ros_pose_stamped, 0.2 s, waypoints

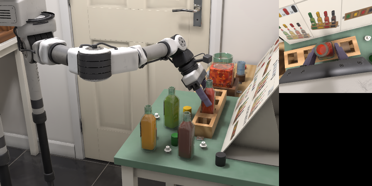R 830 67 90, 57 -8 -82, -13 -99 0, 58. Base. Camera 892 -1272 712, -21 89 -41, 98 22 -3
pose: {position: {x: 0.8300, y: 0.0667, z: 0.0899}, orientation: {x: 0.951, y: -0.064, z: 0.301, w: 0.021}}
gripper: {position: 0.0578}
base: {forward: 0.0000, left: 0.0000, turn_left: 0.000}

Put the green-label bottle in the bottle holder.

pose: {position: {x: 0.8202, y: 0.0673, z: 0.1039}, orientation: {x: 0.951, y: -0.072, z: 0.301, w: 0.024}}
